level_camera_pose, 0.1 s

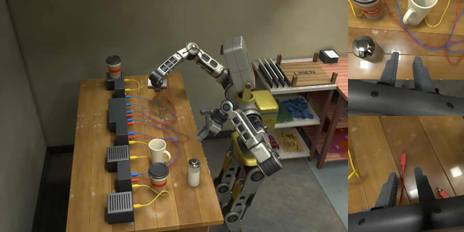R -90 1248 1867, 3 77 64, 100 -1 -4, 29. L 116 1110 1277, -57 82 1, 3 0 100, 25. Base. Camera 2411, 0 61 79, 100 0 0
R478812717503577564600499496029 L529777569443582501503500600025 B500500500

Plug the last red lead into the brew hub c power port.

R476812718505577564600500492029
